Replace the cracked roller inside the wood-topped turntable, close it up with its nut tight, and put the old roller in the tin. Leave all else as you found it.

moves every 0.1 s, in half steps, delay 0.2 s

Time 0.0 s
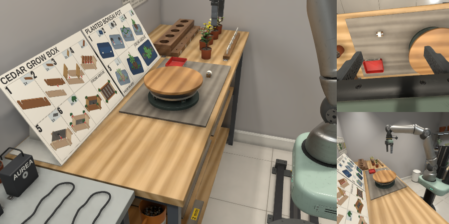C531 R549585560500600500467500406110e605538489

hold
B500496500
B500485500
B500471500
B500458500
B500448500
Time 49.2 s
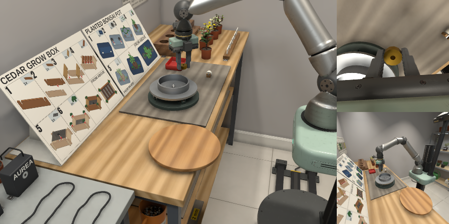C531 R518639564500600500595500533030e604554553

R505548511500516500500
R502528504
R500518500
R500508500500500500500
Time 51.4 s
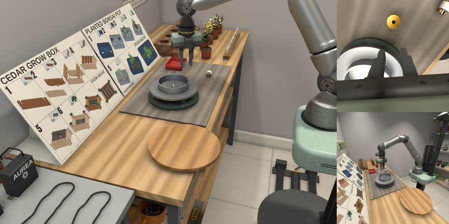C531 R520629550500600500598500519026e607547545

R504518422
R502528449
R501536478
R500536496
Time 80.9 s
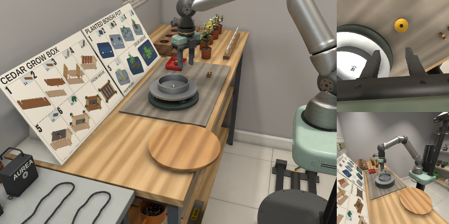C531 R519633561500600499576500565044e607554555

R499522513503492501500
R500510504
hold
hold
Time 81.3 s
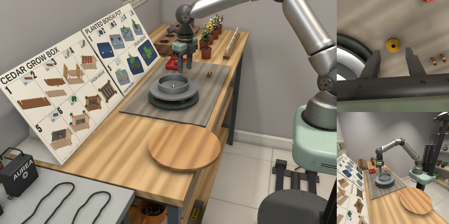C531 R519640566500600500568500573044e606557559

hold
R500512500500508500500
R500526500500514500500
R501536497500512500500
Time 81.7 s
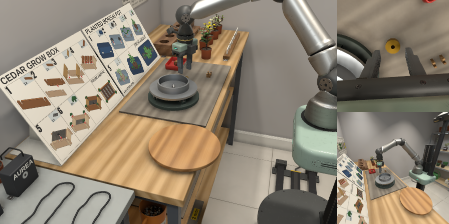C531 R519641567500600500570500572044e606557559

R501540497500508500500
R500536500
R500528500
R500516500
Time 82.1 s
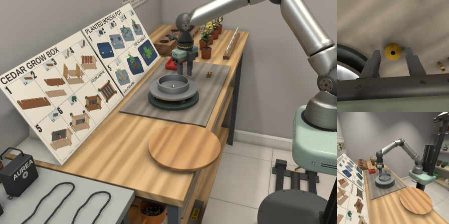C531 R519649566500600500574500567044e604559560

R500506500
hold
R500498500500500500460
R500500500500500500460
R500500500500500500460
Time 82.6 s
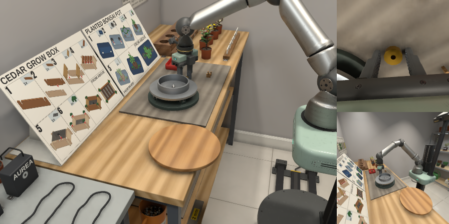C531 R519652566500600500574500567044e603560561

hold
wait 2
R500500500500500500470
hold
hold
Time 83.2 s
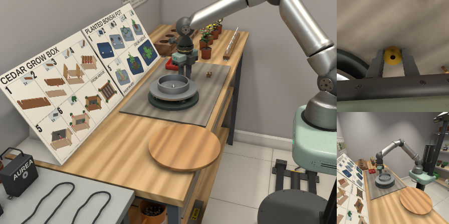C531 R519652566500600500574500567030e603560561

hold
R500488500
R500476500
R500454500
R500436500
R498426496
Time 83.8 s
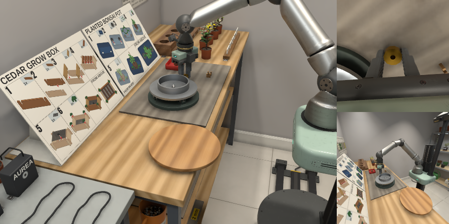C531 R519646566500600500574500567030e604558560

R495426487
R487444460
R478464433
R471484417
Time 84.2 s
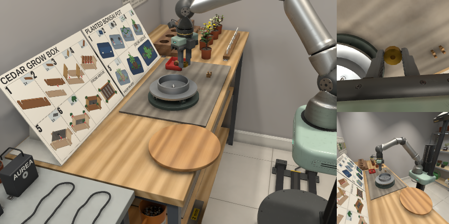C531 R518631562500600500574500567030e606554555

R471496410
R470500409
R469502411
R473510422
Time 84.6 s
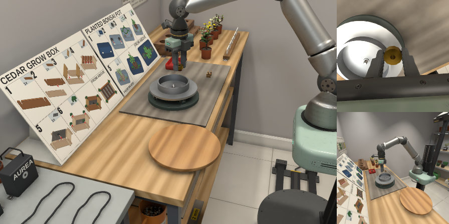C531 R511629543500600500574500567030e600553548

R479518440
R490524465498500501500
R497524488
R500514500
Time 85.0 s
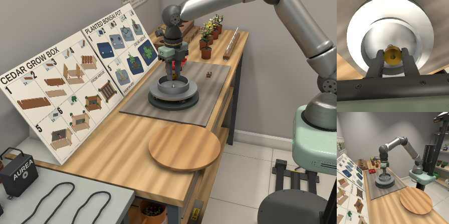C531 R506633530500600500574500567030e594555544

hold
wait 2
R500500500
R502502499
R502506499
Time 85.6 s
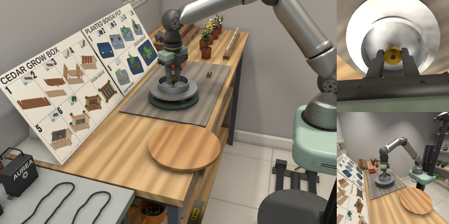C531 R506635530500600500574500567030e593556544

R500508500
R500510500
R500512500e497508508
R500510500
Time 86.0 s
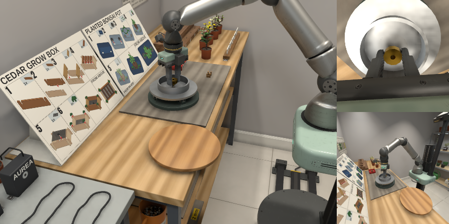C531 R506636530500600500574500567030e593556544

R500506500500504500500
R500500500500520500500
R500500500500544500500
R500500500500570500500
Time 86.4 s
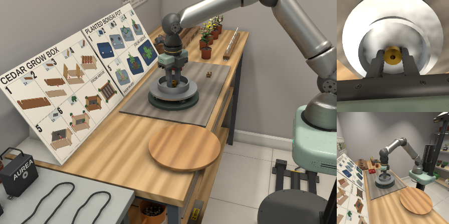C531 R506638530500600500576500564030e593557545

R500502500500590500500
R500502500500598500500
R500502500500600500500
R500502500502600499500
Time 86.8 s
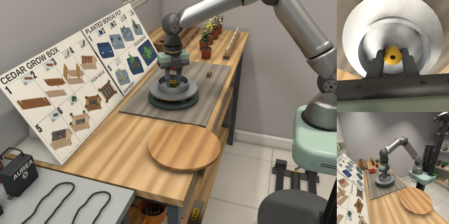C531 R506638530500600500599500513030e593554539

R500502500500600500500
R500502500500600500500
R500502500502600499500
R500502500500600500500
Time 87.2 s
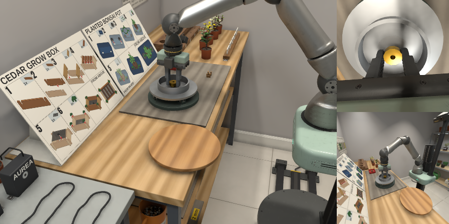C531 R506638530500600500581500441030e592552533

R500502500500600500500
R500502500499600498500e497498482
R500502500499600498500
R500502500500600500500
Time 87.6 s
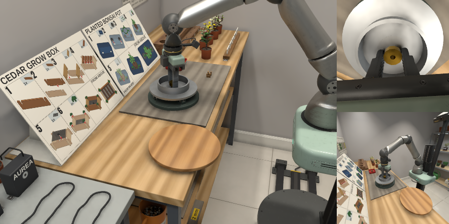C531 R506638530499600500517500402030e592550528

R500502500500600500500
R500502500499600498500
R500502500500600500500
R500502500500600500500
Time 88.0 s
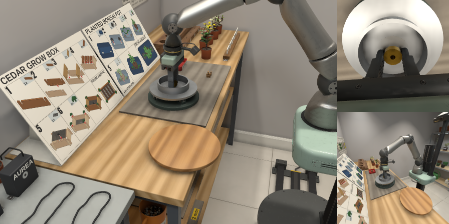C531 R506638530500600500444500417030e591550523

R500502500500600500500
R500502500500600500500
R500502500500600500500
R500502500500600500500
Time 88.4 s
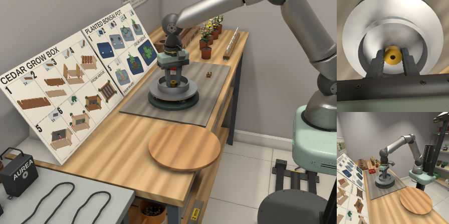C531 R506638530500600500402500479030e591549518

R500502500500600500500e496500486
R500502500500600500500
R500502500500598500500
R500502500500580500500
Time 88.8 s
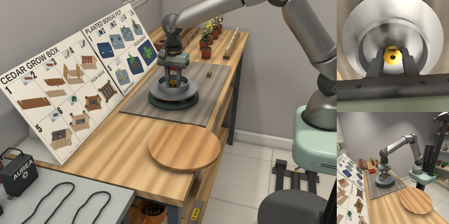C531 R506638530500600500415500552030e590549514

R500502500500556500500
R500502500500530500500
hold
hold
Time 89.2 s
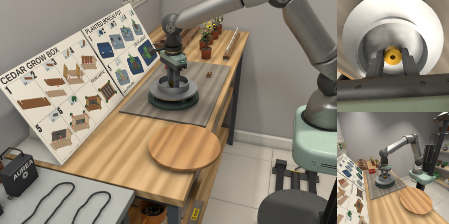C531 R506638530500600500453500588030e589549511

R500502500500498500510
R500502500500498500509
hold
hold
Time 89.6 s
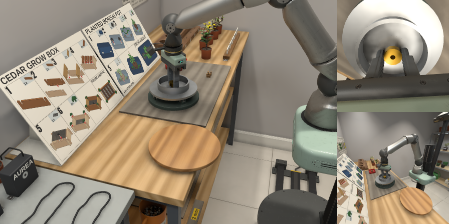C531 R506638530500600500455500589040e589549511

R498498501500496500500
R498500501500478500500
R500500500500454500500
R502500499500424500500
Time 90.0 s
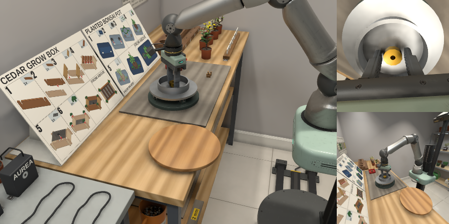C531 R506638530500600500451500587039e589549511

R500500500500402500500
R500500500500394500500
R500500500500394500500
R500498500500392500500
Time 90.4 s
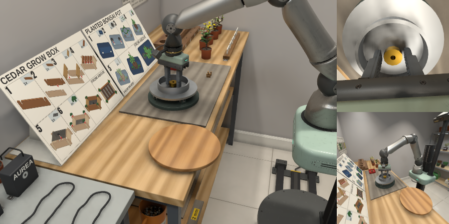C531 R506638530500600500410500543039e590549515

R500500500499392498500
R500500500499392498500
R500500500498392501500
R500500500498392501500
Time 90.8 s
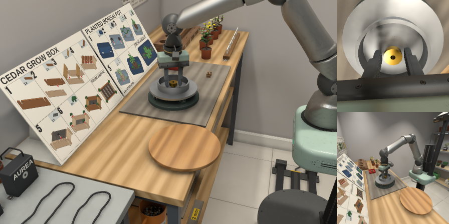C531 R506638530500600500407500464039e591549520

R500500500500392500500e502504530
R500500500500392500500
R500500500500394500500
R499500498500392500500
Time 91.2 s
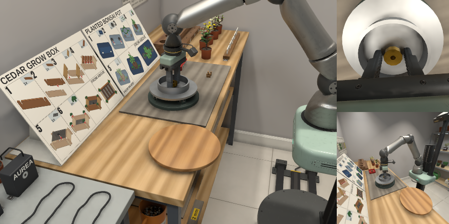C531 R506638530500600500464500407039e592550526

R498500501500392500500
R501500502500392500500
R500500500500392500500
R500500500500392500500
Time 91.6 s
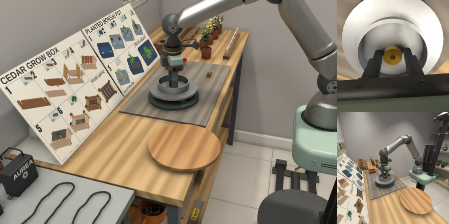C531 R506638530500600500544500410039e592551531

R500500500500394500500e501512532
R500500500500394500500
R500500500500392500500
R499500498500392500500
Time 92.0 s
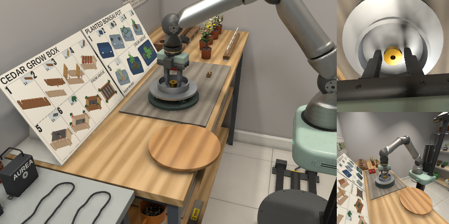C531 R506638530500600500595500470039e592553538

R500500500500392500500
R500500500500392500500
R500502500500392500500
R500500500498392501500
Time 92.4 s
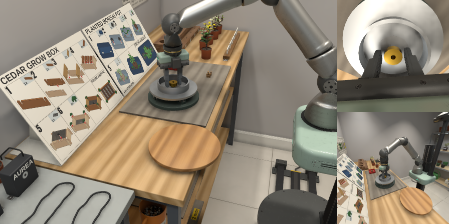C531 R506638530500600500587500550039e592556544

R500500500498396501500e500522535
R500500500500416500500
R500500500500440500500
R499500498500468500500
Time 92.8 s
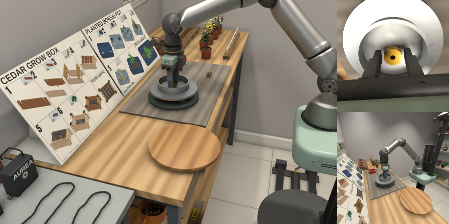C531 R506638530500600500525500597039e592560550

hold
hold
R500500500500500500461
hold
